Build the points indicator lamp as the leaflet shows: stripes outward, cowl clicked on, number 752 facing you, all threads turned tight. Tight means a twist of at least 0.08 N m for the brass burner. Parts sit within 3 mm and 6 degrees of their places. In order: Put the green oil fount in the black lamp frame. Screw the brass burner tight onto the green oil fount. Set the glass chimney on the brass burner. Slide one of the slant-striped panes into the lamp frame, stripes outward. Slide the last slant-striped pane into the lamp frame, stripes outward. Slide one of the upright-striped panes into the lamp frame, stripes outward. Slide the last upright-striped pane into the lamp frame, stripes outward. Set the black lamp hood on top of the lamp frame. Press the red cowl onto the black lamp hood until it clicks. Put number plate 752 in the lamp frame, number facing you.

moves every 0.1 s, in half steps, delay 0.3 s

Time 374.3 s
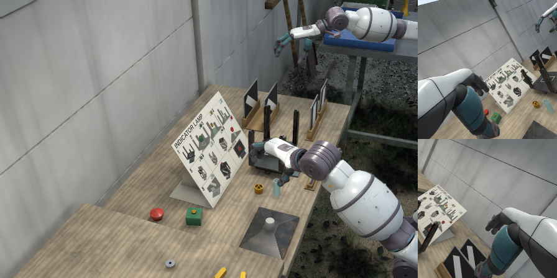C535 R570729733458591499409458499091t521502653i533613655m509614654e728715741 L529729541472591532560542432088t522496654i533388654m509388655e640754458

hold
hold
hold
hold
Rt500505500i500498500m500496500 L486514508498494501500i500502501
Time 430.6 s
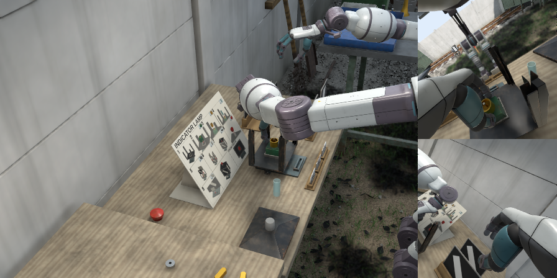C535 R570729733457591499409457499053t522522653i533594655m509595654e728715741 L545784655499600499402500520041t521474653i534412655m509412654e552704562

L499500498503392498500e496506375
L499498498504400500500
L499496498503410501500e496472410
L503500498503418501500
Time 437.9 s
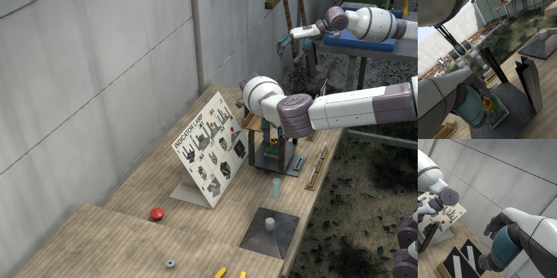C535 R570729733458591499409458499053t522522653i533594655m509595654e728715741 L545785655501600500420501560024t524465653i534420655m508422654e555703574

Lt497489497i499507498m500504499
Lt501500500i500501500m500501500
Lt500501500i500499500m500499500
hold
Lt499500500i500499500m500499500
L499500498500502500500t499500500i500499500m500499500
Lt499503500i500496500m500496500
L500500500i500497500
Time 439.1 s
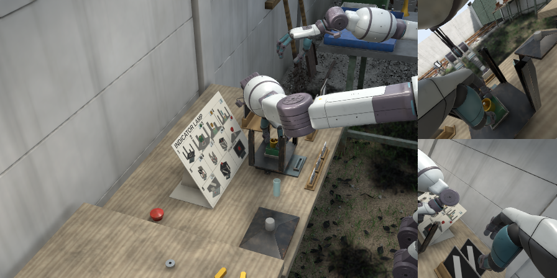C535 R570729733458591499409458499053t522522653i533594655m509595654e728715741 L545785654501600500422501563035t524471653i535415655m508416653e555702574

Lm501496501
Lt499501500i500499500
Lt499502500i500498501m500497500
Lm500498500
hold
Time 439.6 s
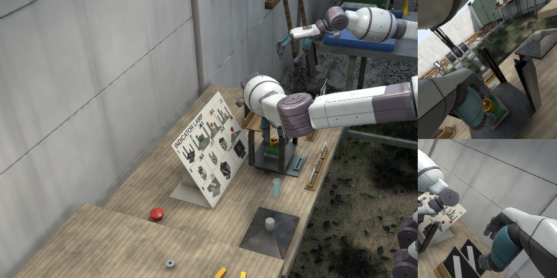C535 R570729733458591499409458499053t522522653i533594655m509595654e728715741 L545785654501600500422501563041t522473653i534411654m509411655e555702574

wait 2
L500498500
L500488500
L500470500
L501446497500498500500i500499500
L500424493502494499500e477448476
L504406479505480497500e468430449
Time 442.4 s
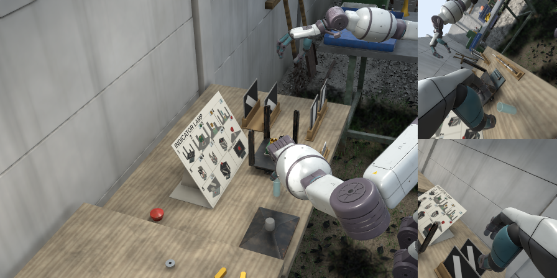C535 R570729733458591499409458499053t522522653i533594655m509595654e728715741 L542782601467591524457509410048t521476653i534408655m509408655e576701462

hold
L500504500t500499500i500501500m500501500
L502518503500498500500
L501536506
L502552508500498500500e494520517
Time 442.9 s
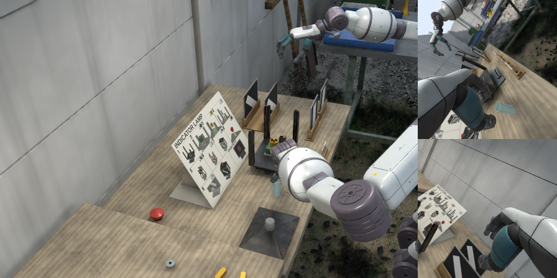C535 R570729733458591499409458499053t522522653i533594655m509595654e728715741 L542782601466591524458509410047t521476653i534408655m509408655e576701462

L500558507
L501554506
L501542502
L501522502
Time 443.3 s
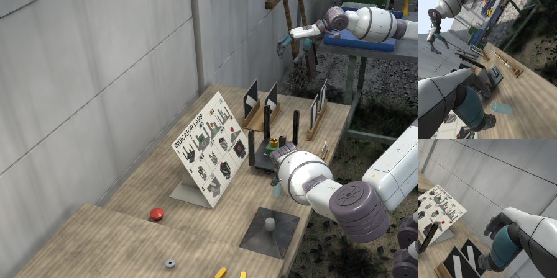C535 R570729733458591499409458499053t522522653i533594655m509595654e728715741 L543790602466591524459509409046t521475653i534409655m509409655e575705465

hold
hold
L502500499
Lt500498500i500504500m500502500
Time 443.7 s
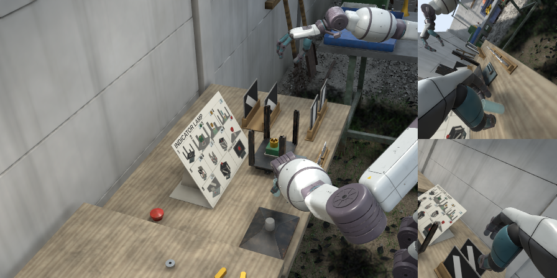C535 R570729733458591499409458499053t522522653i533594655m509595654e728715741 L543798603466591524459509409046t521475653i534409655m509409655e575708466

Lt500495500i500507500m500505500
Lt500495500m500505500
Lt500495500i500507500m500505500
Lt500495500i500507500m500505500
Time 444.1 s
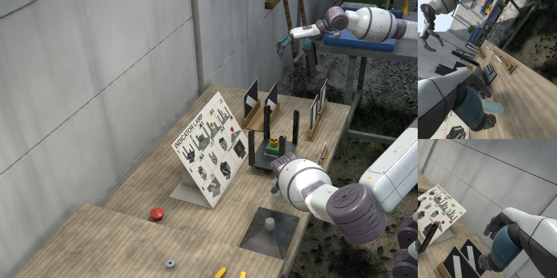C535 R570729733458591499409458499053t522522653i533594655m509595654e728715741 L543798603466591524459509409041t521473653i534413655m509411655e575708466

Lt500495500i500507500m500505500
Lt500495500i500507500m500505500
Lt500495500i500507500m500505500
Lt500500499i500502499m500505500
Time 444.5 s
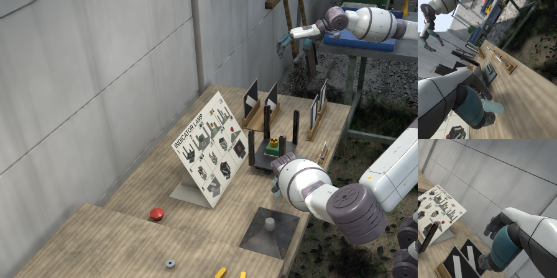C535 R570729733458591499409458499053t522522653i533594655m509595654e728715741 L543798603466591524459509409028t521467654i534421655m509417655e575708466

Lm500505500
Lm500505500
Lt500499500m500505500
Lt500497500i500501500m500501500
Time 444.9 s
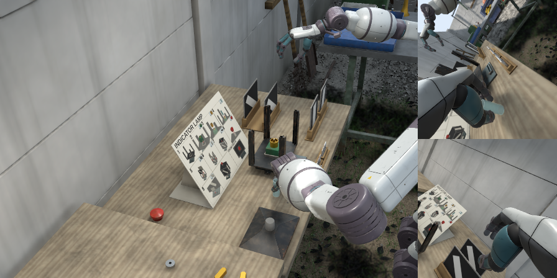C535 R570729733458591499409458499053t522522653i533594655m509595654e728715741 L543798603466591524459509409023t521467653i534424655m509423655e575708466

Lt501492499i499504499m500502498
Lt501490498
Lt501490498i499505499m499504498
hold
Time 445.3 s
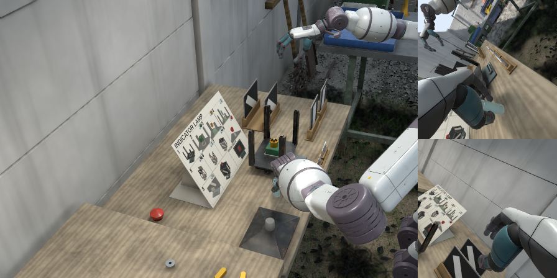C535 R570729733458591499409458499053t522522653i533594655m509595654e728715741 L543798603466591524459509409021t521467653i534424655m509425655e575708466

Lt501490498i499506499m500505499
Li499507498
L500496500t501489498
L497480499
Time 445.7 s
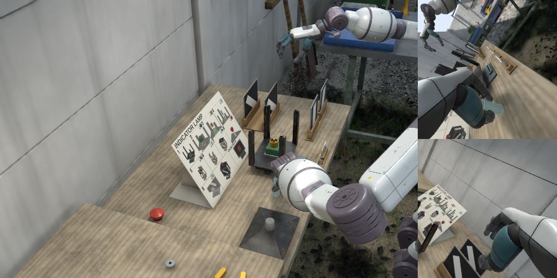C535 R570729733458591499409458499053t522522653i533594655m509595654e728715741 L543798603466591524459509409020t521465653i534424655m509426654e575708466

L492456502t501488497m499505498
L477430504
L463414508
L452406512t501487497i499507498e481462504
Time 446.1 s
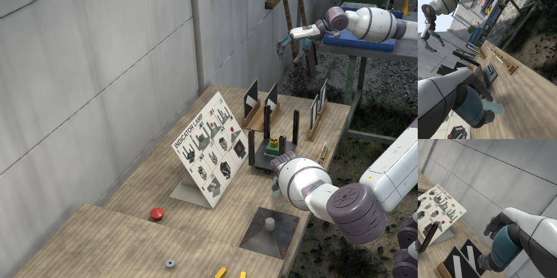C535 R570729733458591499409458499053t522522653i533594655m509595654e728715741 L542794602466591524459509409019t521465653i534425655m509426655e575706465

L451404519e477464511
L457404530e474470520
L469406542i498508497m500506497e472478528
L485410558t501486496e467482538
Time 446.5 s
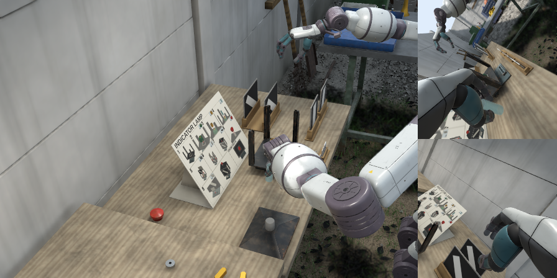C535 R570729733458591499409458499053t522522653i533594655m509595654e728715741 L534775605466591524459509409019t521465653i534425655m509426655e572699466

L505422571e464488549
L523440586e459498561
L532456597e459504573
L540480599e462516581
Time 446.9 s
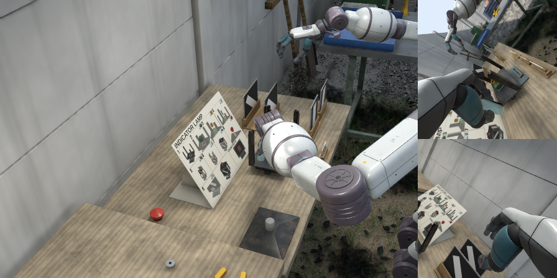C535 R570729733458591499409458499053t522522653i533594655m509595654e728715741 L531757616466591524459509409019t521465653i533425655m509427654e565695473

L539486602e464518584
L544504602e468524588
L543516597e474530590
L535536579e487534573
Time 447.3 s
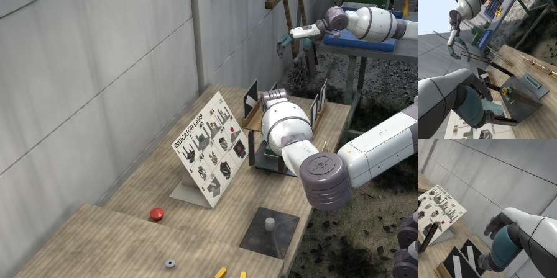C535 R570729733458591499409458499053t522522653i533594655m509595654e728715741 L538751636466591524459508409019t521465653i533425655m509427654e557697489

L525562555
L512566528
L504558507
L501534497
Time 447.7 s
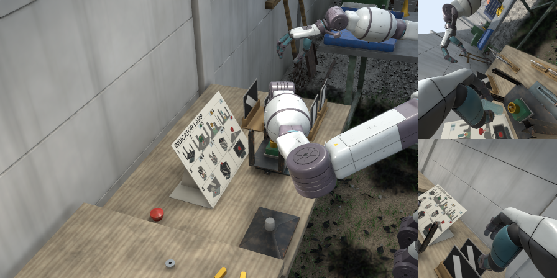C535 R570729733458591499409458499053t522522653i533594655m509595654e728715741 L545758653466591523459508409019t521465653i533425655m509427654e554704505

Lm500504499
hold
hold
hold
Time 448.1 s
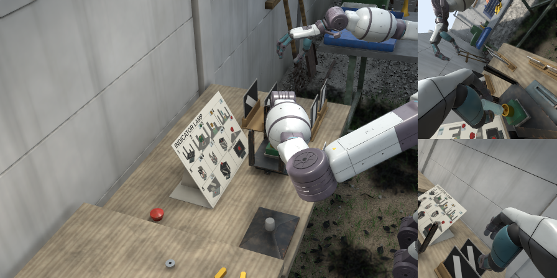C535 R570729733458591499409458499053t522522653i533594655m509595654e728715741 L545765654466591524459509409019t521465653i533425655m509427654e555709506

hold
L498502501498500497500
L497504502494500490500
L496506505491500484500
L494506506489500481500
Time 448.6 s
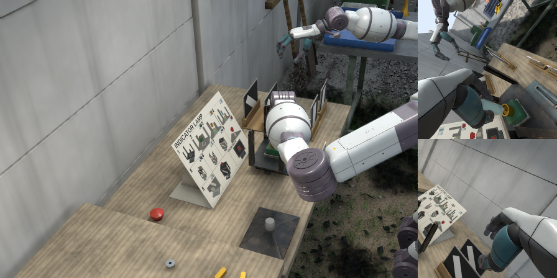C535 R570729733458591499409458499053t522522653i533594655m509595654e728715741 L545766654466591524459509409019t521465653i533425655m509426655e555708506

L493508509488500479500
L492508507487500482500
L496508505489500486500
L499508503
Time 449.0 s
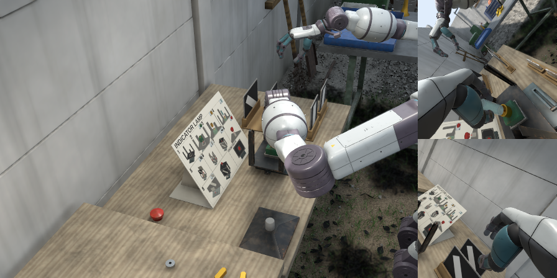C535 R570729733458591499409458499053t522522653i533594655m509595654e728715741 L545767655476596518460507409019t521465653i533425655m509426655e553707511

L500510500
L497508499
L496504500
L495502503
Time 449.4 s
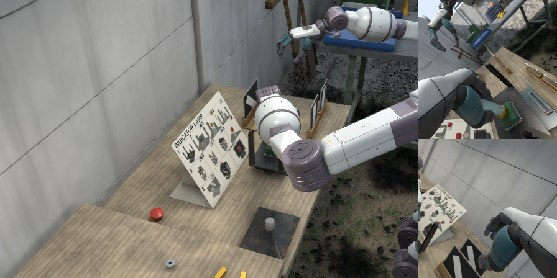C535 R570729733458591499409458499053t522522653i533594655m509595654e728715741 L545769655485598512461505408019t521465653i533425655m509426655e552707515

L497504502e497494502
hold
L502502499502500503500
L503504498504500507500m499506498
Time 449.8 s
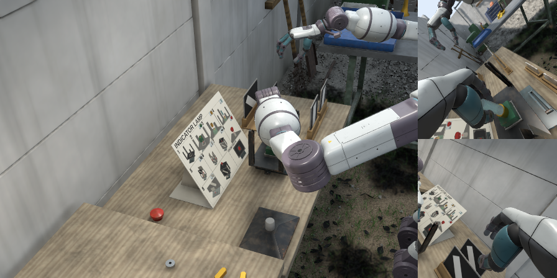C535 R570729733458591499409458499053t522522653i533594655m509595654e728715741 L544770656485598512461505408019t521465653i533425655m509426655e552707515

L507508496507500508500
L508508493508500509500
L510508494509500511500
L509508495510500513500
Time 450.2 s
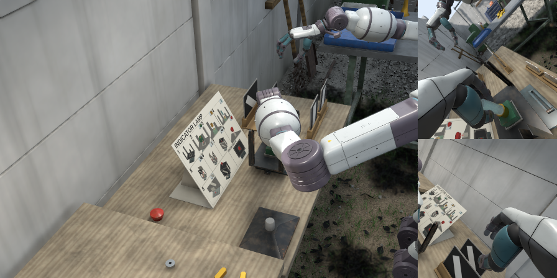C535 R570729733458591499409458499053t522522653i533594655m509595654e728715741 L544771655482597514461506408019t521465653i533425655m509426655e553708514

L509508495506500510500
L504504495504500507500
L502504499
hold
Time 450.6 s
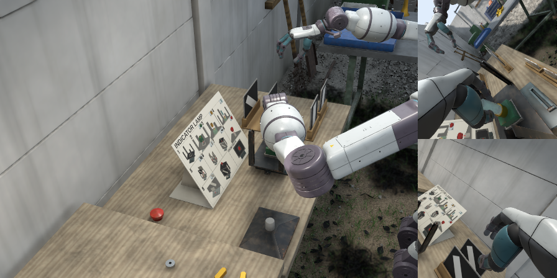C535 R570729733458591499409458499053t522522653i533594655m509595654e728715741 L545772655474594520460508409019t521465653i533425655m508427655e554710509

hold
R493512504495502496500t500502500i500497499m500498500 Lt501491498i499506498m500503498
R485526506490506492500t500505500i500494499m500495500 Lt500498500i500501500m500501500
R477544511485512486500 Lt500501500i500499500m500499500
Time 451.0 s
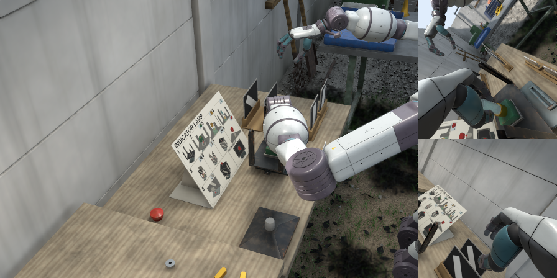C535 R570729733458591499409458499053t522522653i533594655m509595654e728715741 L546772654472594521460509409018t520465653i533425655m508427655e555710509

R471556515480514482500t500504500i500496500m500496500
R466564518476516479500t500504500i500497500m500496500 L498502501
R466564518474518480500t500505500i500497500m500496500 Lt501500500i500499500m500499500
R468564517474520483500t499503500i500497500m500496500 Lt501503500i500497500m500497500
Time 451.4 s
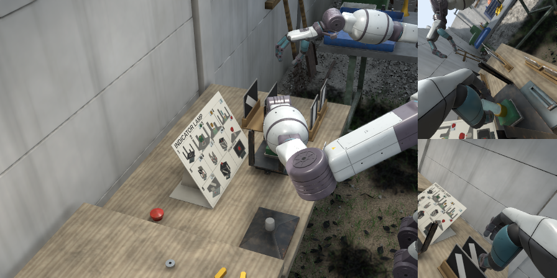C535 R567736734464593494407465507044t522526653i533589654m509590654e721721739 L546772654472594521460508409021t520466653i534424655m508425655e555710509

R471564517475520485500t499504500i500497500m500496500 L502494499t501507500i500490500m500490500
R471562517473520486500t500504500i500497500m500496500 L503470498t501508500i500490500m500488500
R472560516474520487500t500504500i500497500m500496500 L501442495500498500500t501504500i500493500m500491500
R476550514478518490500t500504499i500499500m500498499 L495422475503492498500t501500500i500498500
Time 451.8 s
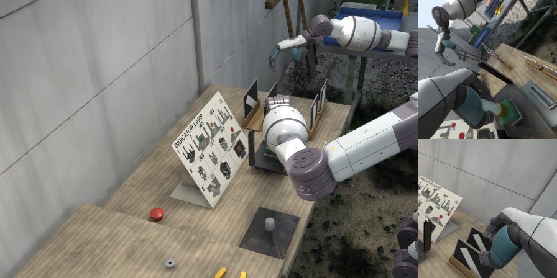C535 R561749737475595480405480525035t521530653i533585654m509586654e710728736 L545773654472594521460508409025t521468653i534421655m508423655e555710509

R483538510484514493500t502519495i499492498m500491497 L486418453507486496500t500498501e503460442
R491520505t500501500i501499500m500500501 L477426425509478495500t500497501m501500500
Rt501507498i500497499m500497499 L471436411510472494500t500498500
Rt499491503i501503502m500504502 L468446403512470493500
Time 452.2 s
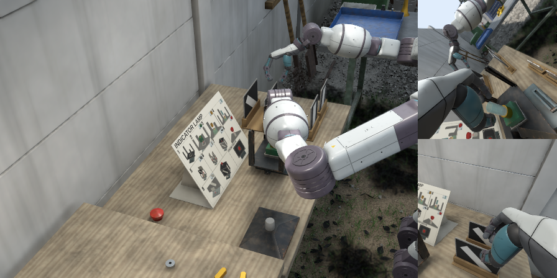C535 R556761740480592466408494539027t521535653i533582654m509581654e703733733 L545761651472594521463510408040t522473653i534413655m508413655e554704502

L470450402512470493500
L474456397512470493500
L478462395512470493500e557464392
Rt500499500 L480470391510470494500
